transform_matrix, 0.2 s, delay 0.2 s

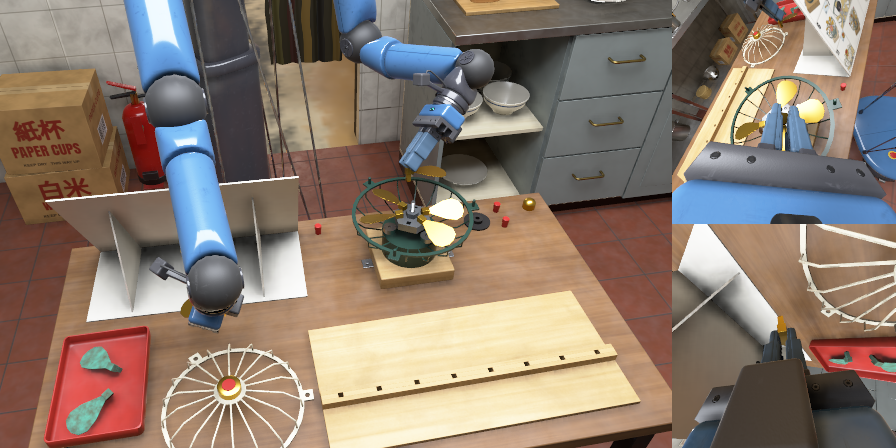R 493 -385 103, -54 13 -83, 54 -71 -45, 11. L 490 67 205, 12 -81 -57, -85 22 -48, 11. Base. Camera 1168 -620 901, -60 45 -67, 61 80 -1
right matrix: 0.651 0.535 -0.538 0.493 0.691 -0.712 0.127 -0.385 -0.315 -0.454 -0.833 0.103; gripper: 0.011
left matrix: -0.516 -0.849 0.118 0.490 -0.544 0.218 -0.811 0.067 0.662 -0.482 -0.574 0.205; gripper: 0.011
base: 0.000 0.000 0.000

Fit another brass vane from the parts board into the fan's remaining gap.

right matrix: 0.648 0.533 -0.544 0.497 0.690 -0.713 0.122 -0.383 -0.323 -0.454 -0.830 0.102; gripper: 0.000
left matrix: -0.513 -0.851 0.115 0.494 -0.541 0.216 -0.813 0.070 0.667 -0.479 -0.571 0.203; gripper: 0.001
base: 0.001 0.001 0.001
